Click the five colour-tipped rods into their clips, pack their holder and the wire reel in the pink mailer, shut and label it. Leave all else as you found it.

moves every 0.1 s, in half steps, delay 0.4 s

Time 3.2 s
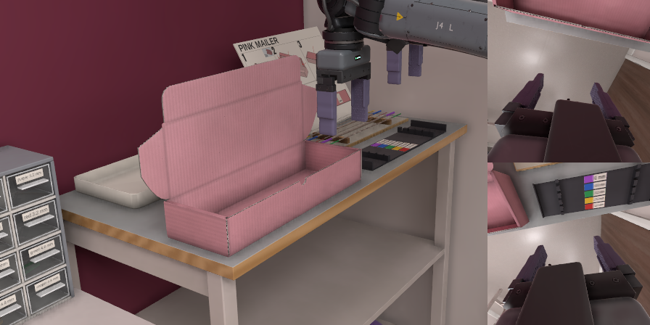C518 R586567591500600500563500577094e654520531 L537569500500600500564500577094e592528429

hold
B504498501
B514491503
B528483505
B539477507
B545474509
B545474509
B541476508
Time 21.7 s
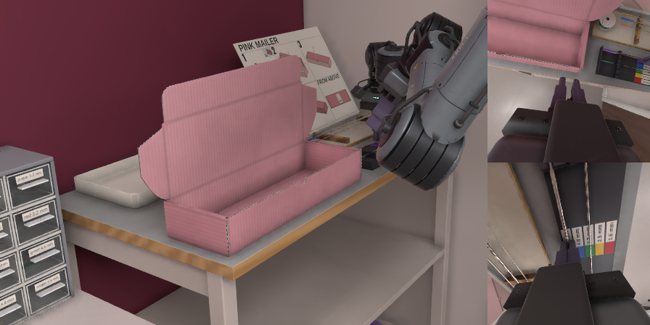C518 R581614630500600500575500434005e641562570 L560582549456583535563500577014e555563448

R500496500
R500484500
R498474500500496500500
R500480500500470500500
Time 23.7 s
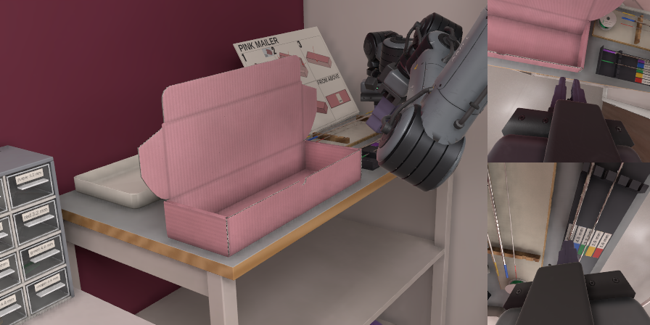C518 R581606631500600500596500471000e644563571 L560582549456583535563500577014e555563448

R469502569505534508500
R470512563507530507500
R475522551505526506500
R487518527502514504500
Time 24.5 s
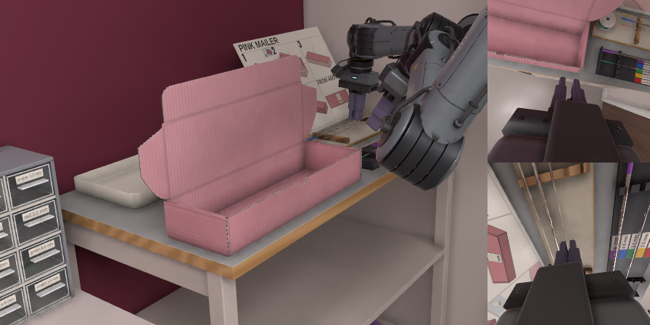C518 R569605656492599507575510434006e624544582 L560582549456583535563500578014e555563448

R498502500
R498512500
R498524502
R498530502
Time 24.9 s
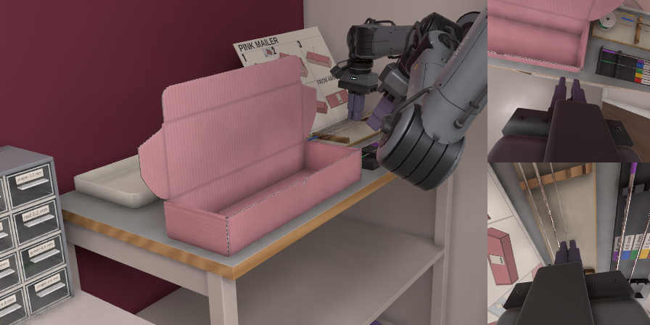C518 R569606657492599508574511434006e624543582 L560582549456583535563500577014e555563448

R498528502
R498518500
hold
hold
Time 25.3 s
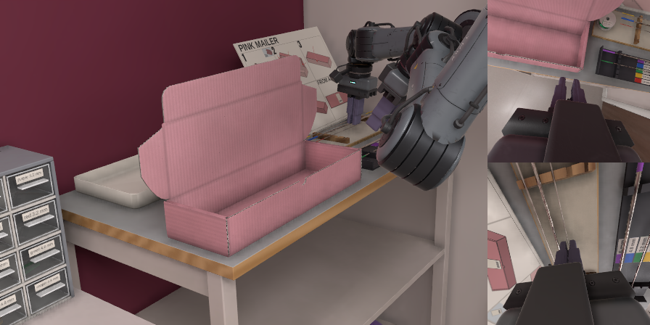C518 R568609657492599507574511434006e623542582 L560582549456583535563500577014e555563448

R500500500500500500497
hold
hold
hold
hold
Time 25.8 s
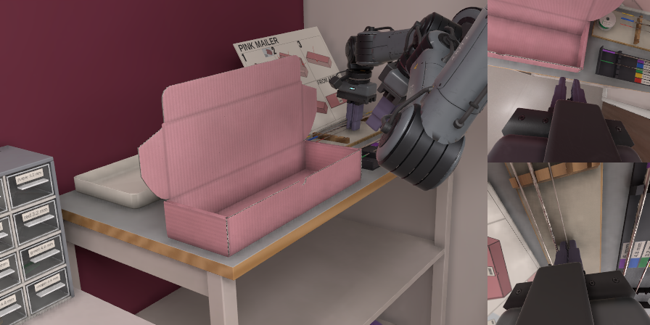C518 R568612657492599507574511434006e622541583 L560582549456583535563500577014e555563448

hold
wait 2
R502472498
R509450491
R526462463498500498500
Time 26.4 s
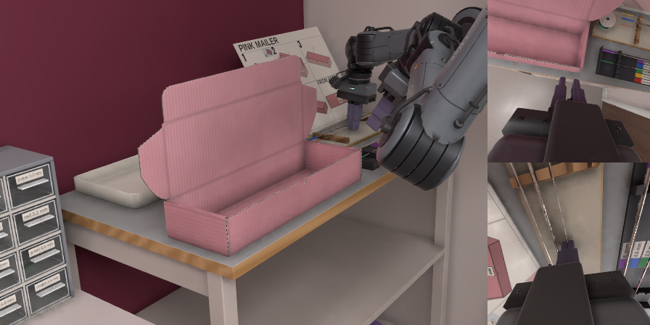C518 R568612657492599508574511434001e622541583 L560582549456583535563500577014e555563448

R546486433494500497500
R554500418494500497500
R556504418494500497500
R554504418491500495500
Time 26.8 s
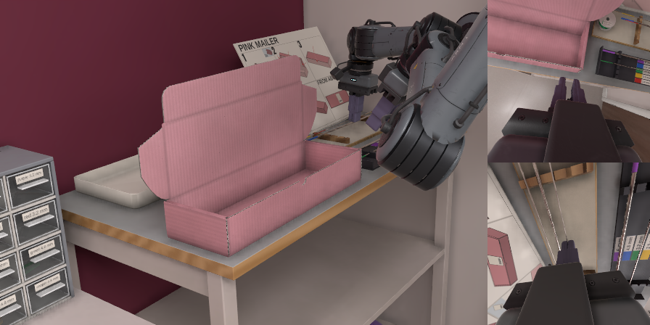C518 R569605656492599508574511434001e624543582 L560582549456583536563500577014e555563448

R554504418491500495500
R556504416491500495500
R556506418491500495500
R546516435494500497500
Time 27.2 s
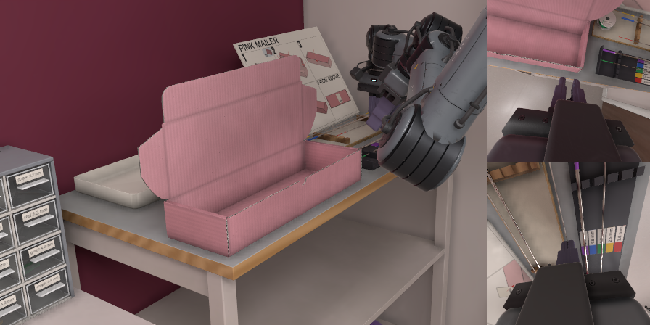C518 R582605636494600503574506433001e643561574 L560582549456583535563500577014e555563448

R532526455
R516518476496500498500
hold
R500500502
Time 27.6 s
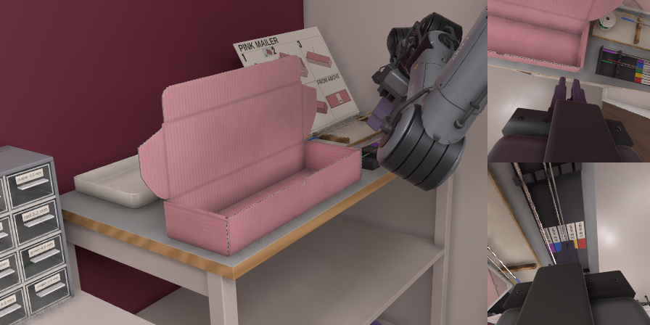C518 R593606621497600499574501433001e657566572 L560582549456583535563500577014e555563448

hold
hold
hold
hold
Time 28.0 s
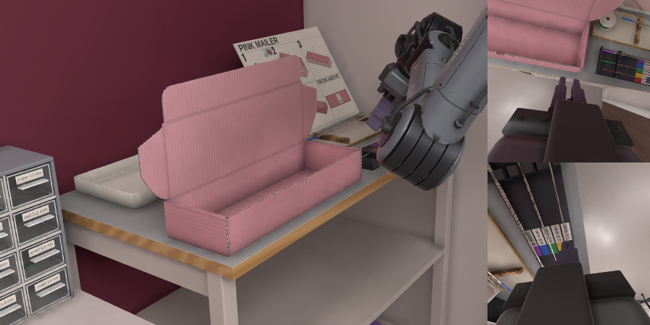C518 R595609617498600497575500433001e662568568 L560582549456583536563500577014e555563448

R500500498
hold
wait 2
R500510502
R500518504
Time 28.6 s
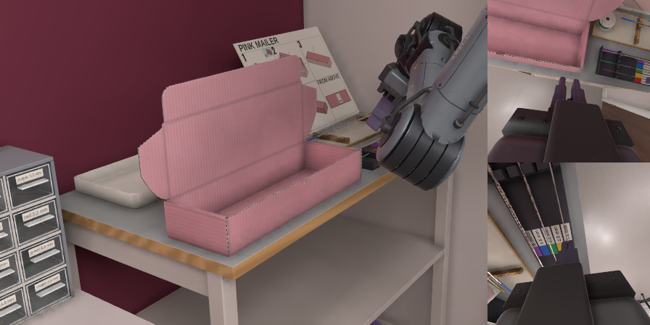C518 R596609616498600497575499433001e662568568 L560582549456583535563500577014e555563448

R502514504
R505508506
R505508506504500498500
R500512502506500495500
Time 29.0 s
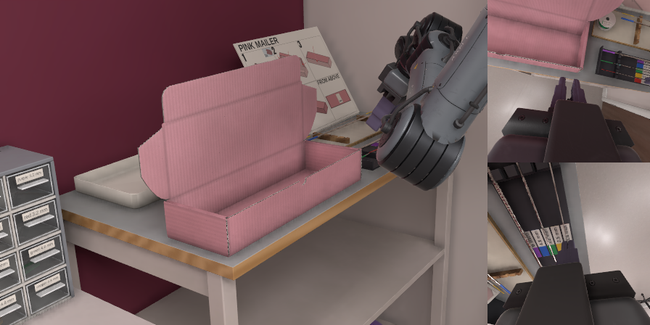C518 R596610616498600496574499433001e662569568 L560582549456583535563500577014e555563448

R500514500
R498510498502500498507
R500506498
R500502500502500500500
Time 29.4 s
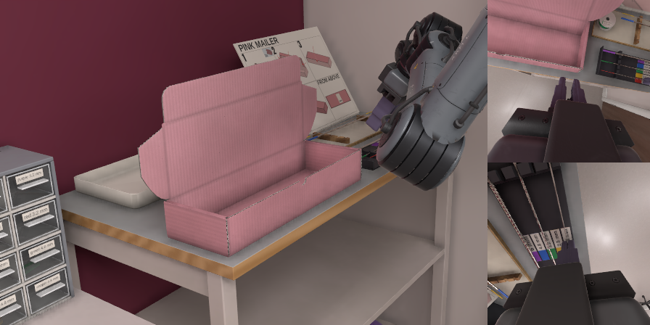C518 R596613617499600498575500433001e661569567 L560582549456583535563500577014e555563448

hold
R500498500
R500486500
R498476500500494500500
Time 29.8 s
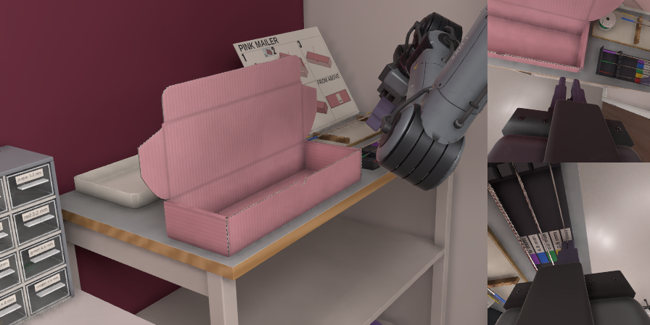C518 R596615617500600500575500433005e661569566 L560582549456583535563500577014e555563448

R500482500500470500500
R500494500500446500497
R500500498500442500500
R500502498498452500500
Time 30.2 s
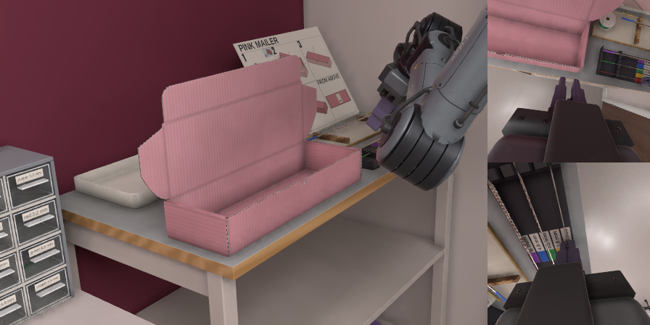C518 R596613617500600500575500434005e662569567 L560582549456583535563500577014e555563448

R500510500498474500500
R500516500500492500500
R500520500
R502520500
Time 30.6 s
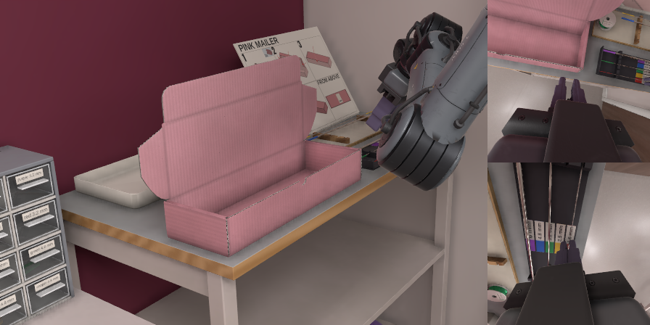C518 R596611617500600500595500469005e662570565 L560582549456583535563500577014e555563448

R502522500
R502516500
R502486500
R498452504502502500513
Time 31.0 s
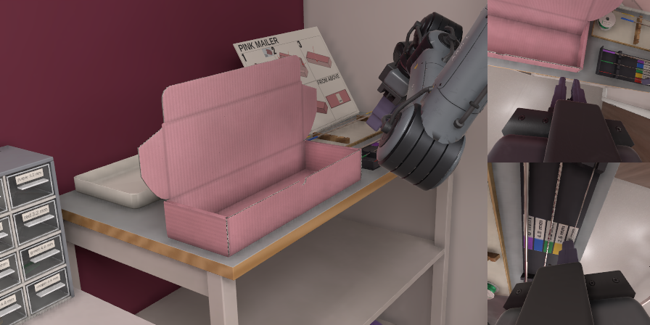C518 R596613617500600500596500473000e661570564 L560582549456583536563500577014e555563448

R479440528502508504500
R461456554505516508500
R447476572505522510500
R441492578505524512500
R438498585507526511500
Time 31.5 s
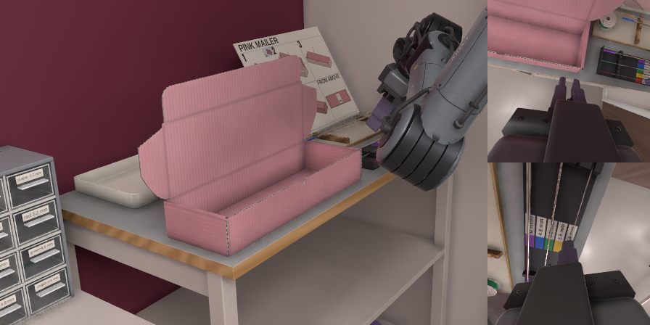C518 R595606618500600500596500472000e661568569 L560582549456583535563500577014e555563448

R438500587509526511500
R438500587509526513500
R440502584507524513500
R445512578507524511500
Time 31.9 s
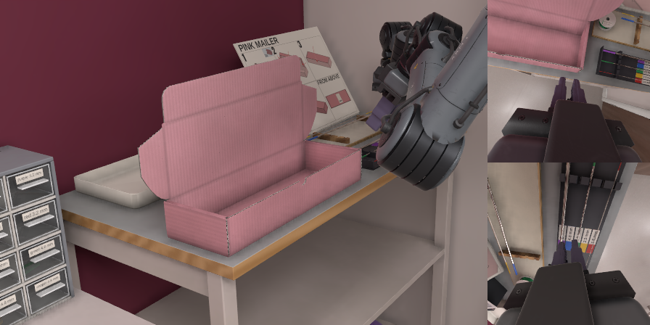C518 R584602634493600504589508456013e644562573 L560582549456583535563500578014e555563448

R452520567507520509500
R472514537505512506500
R491504511
hold
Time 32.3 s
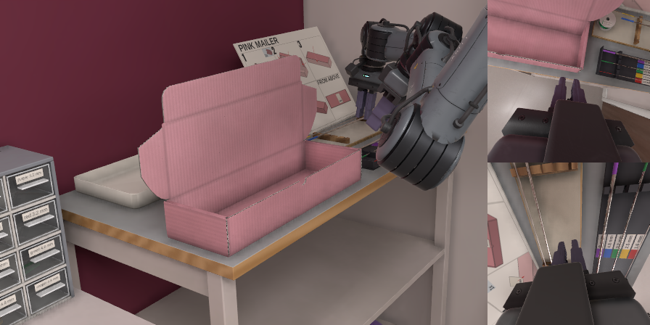C518 R570603653485598511578518440013e625548577 L560582549456583535563500578014e555563448

R502502500502500500500
R500502502
R496512504
R494524505
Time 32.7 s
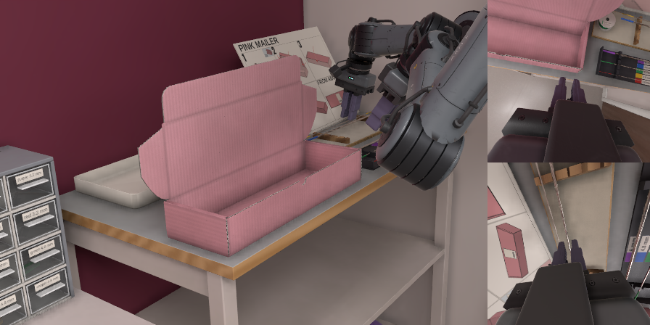C518 R565605660483598514573522435013e622543579 L560582549456583536563500577014e555563448

R495528507
R497528506
R498516504500500500500
hold
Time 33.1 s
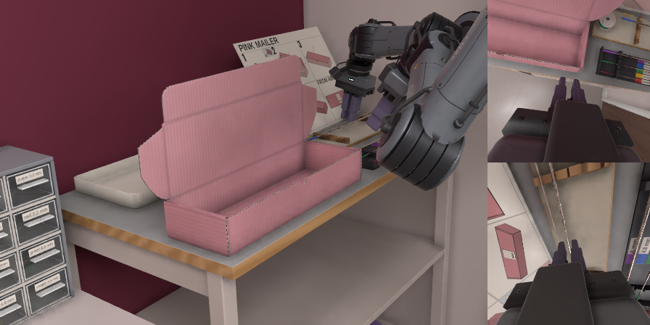C518 R565607660483597515573522435013e621543579 L560582549456583535563500577014e555563448

hold
R500500498500500500487
hold
hold
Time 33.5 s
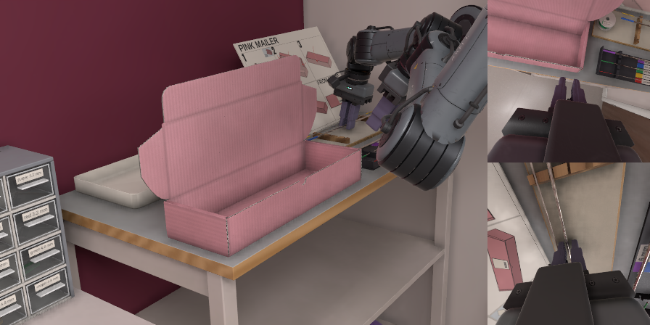C518 R564612661484598515573522435013e621541581 L560582549456583535563500577014e555563448

hold
hold
hold
R502498500
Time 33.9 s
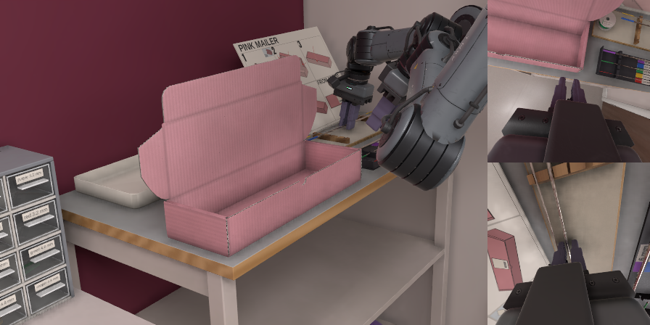C518 R564612661484598515573522435013e621541581 L560582549456583535563500577014e555563448

R504476496
R509454487498500498500
R526464459493500495500
R543486429489500491500
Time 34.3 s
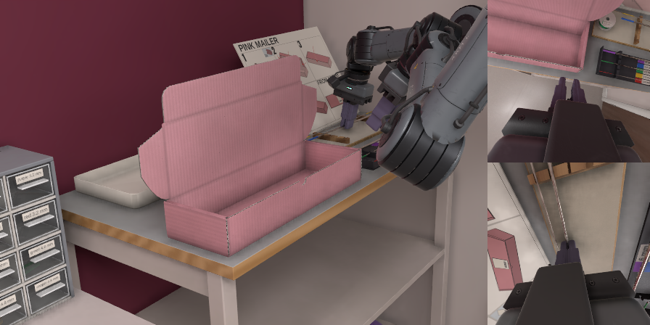C518 R564612661484598515573522435004e621541581 L560582549456583535563500577014e555563448

R552502412485500489500
R551504410485500487500
R550502413485500487500
R550506415485500489500
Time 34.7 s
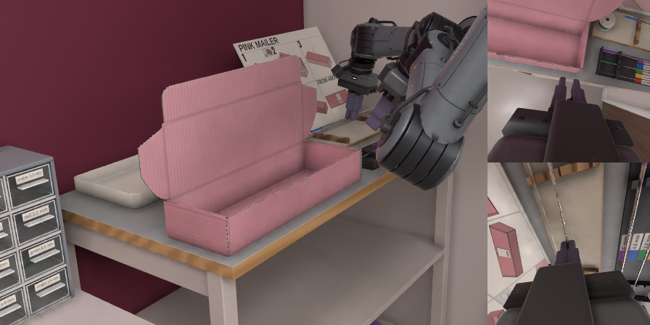C518 R569604652487598511573517434004e625549576 L560582549456583536563500577014e555563448

R541518430487498491500
R531528449491500493500
R516518474496500496500
hold
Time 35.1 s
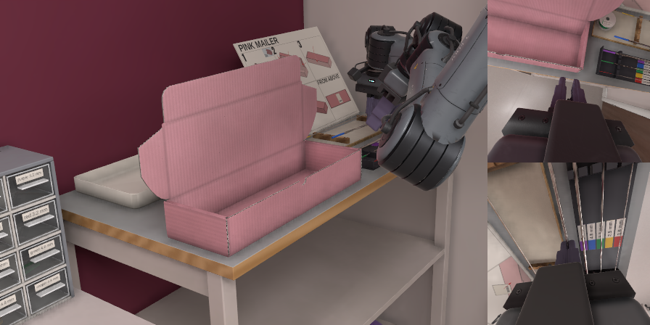C518 R579605635494600502574506433004e637558574 L560582549456583535563500577014e555563448

R500500502
hold
R500502500
R500510502
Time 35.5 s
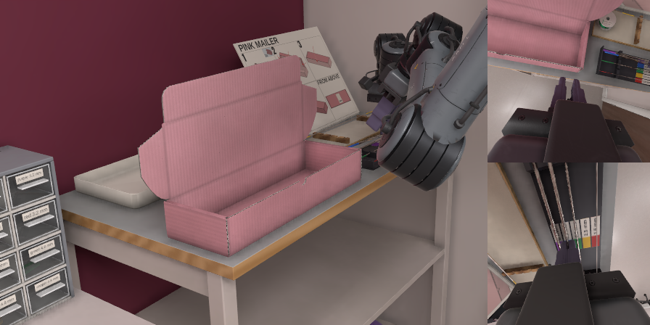C518 R584609626498600497575500434004e646563573 L560582549456583535563500577014e555563448

R502518504
R505514506
R505508506
R502508504502500498500
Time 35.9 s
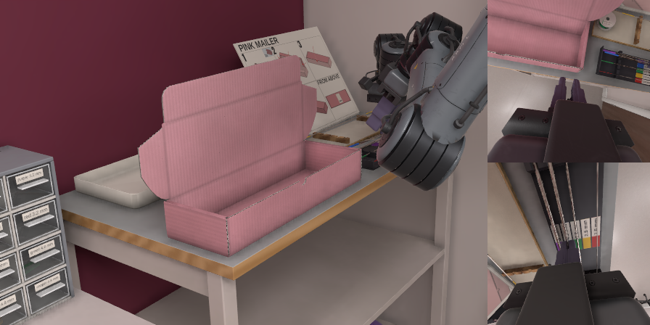C518 R584609626498600497575500434004e646562573 L560582549456583535563500577014e555563448

R500512502504500496500
R500512500504500498500
R500510500504500498510
R500506500502500498509
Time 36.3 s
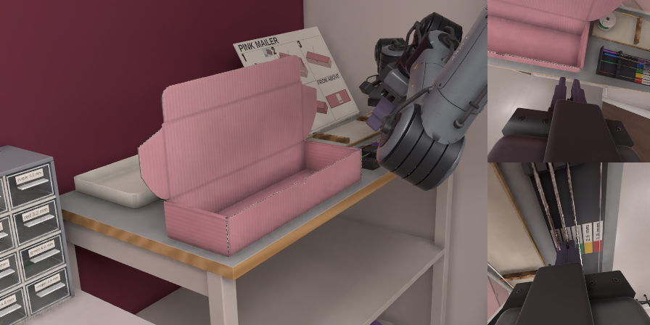C518 R585612627498600497575500434004e645563571 L560582549456583535563500577014e555563448

hold
hold
hold
R500486498
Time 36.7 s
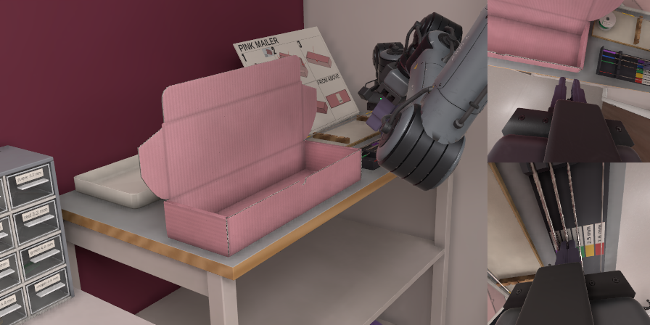C518 R585614627501600500575499434004e644563571 L560582549456583535563500577014e555563448

R500474498500496500500
R500480502500470500500
R500494500500444500487
R500500498500442500500
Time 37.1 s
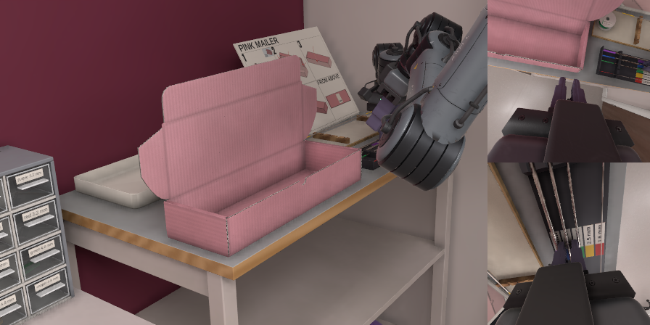C518 R585614627501600500575499434013e644563571 L560582549456583535563500577014e555563448

R500502500500454500500
R500508502500474500500
R500516500
R500520498
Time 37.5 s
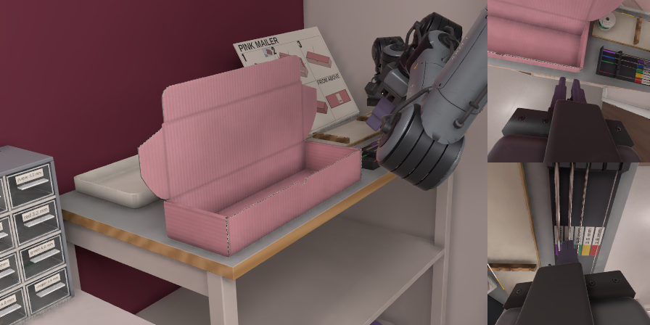C518 R585611627501600500592499462000e647564571 L560582549456583535563500577014e555563448

R500522498500500500500
R502524498
R504518496
R504488496
